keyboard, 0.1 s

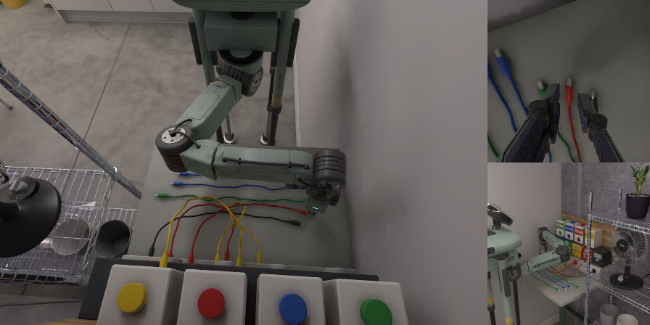R 187 732 219, 8 100 -3, -36 0 -93, 22. Base. Camera 802, -2 89 45, 100 2 0

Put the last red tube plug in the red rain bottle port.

> a7 f10 w2
